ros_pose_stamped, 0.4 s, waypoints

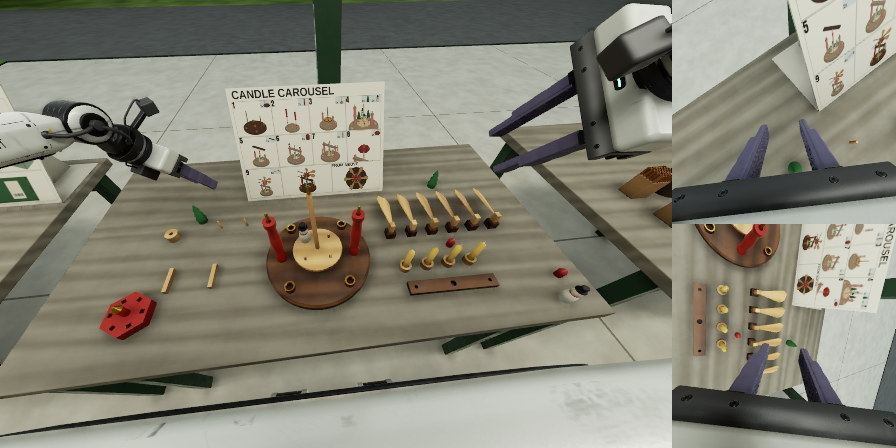R 436 -307 293, 55 6 -83, 83 -2 55, 50. L 650 306 95, 44 -24 -86, -48 -88 0, 51. Base. Head -6 52. Camera 145 -7 500, 62 -6 -78, -10 -100 0
right_pose: {position: {x: 0.4361, y: -0.3066, z: 0.2934}, orientation: {x: 0.677, y: 0.676, z: 0.226, w: 0.183}}
right_gripper: {position: 0.0498}
left_pose: {position: {x: 0.6503, y: 0.3064, z: 0.0948}, orientation: {x: 0.935, y: -0.241, z: 0.252, w: 0.064}}
left_gripper: {position: 0.0508}
base: {forward: 0.0000, left: 0.0000, turn_left: 0.000}
head: {pan: -0.098, tilt: 0.900}

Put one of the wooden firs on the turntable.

right_pose: {position: {x: 0.4361, y: -0.3065, z: 0.2934}, orientation: {x: 0.674, y: 0.679, z: 0.226, w: 0.184}}
left_pose: {position: {x: 0.6463, y: 0.3068, z: 0.0988}, orientation: {x: 0.937, y: -0.240, z: 0.247, w: 0.064}}
base: {forward: 0.0000, left: 0.0000, turn_left: -0.001}
head: {pan: -0.092, tilt: 0.899}
